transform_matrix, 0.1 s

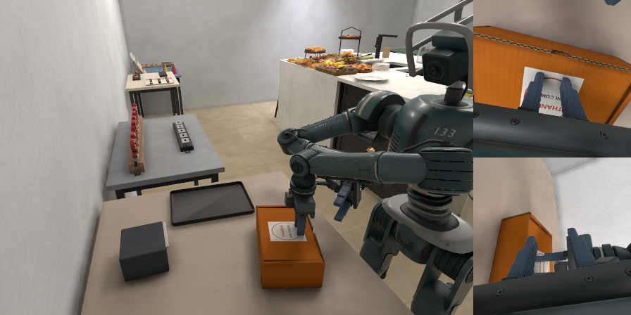R 379 5 170, 84 50 -21, 22 5 97, 45. L 465 -49 100, 0 0 -100, 38 92 0, 25. Base. Camera 878 512 657, -33 -84 -44, -92 38 -3
right matrix: -0.495 0.216 0.842 0.379 0.867 0.053 0.496 0.005 0.063 0.975 -0.214 0.170; gripper: 0.045
left matrix: -0.924 0.383 0.004 0.465 0.383 0.924 -0.001 -0.049 -0.004 0.001 -1.000 0.100; gripper: 0.025
base: 0.000 0.000 0.000

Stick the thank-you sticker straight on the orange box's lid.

right matrix: -0.495 0.217 0.842 0.380 0.867 0.053 0.496 0.005 0.063 0.975 -0.214 0.170
left matrix: -0.924 0.383 0.000 0.469 0.383 0.924 0.001 -0.050 0.000 0.001 -1.000 0.101
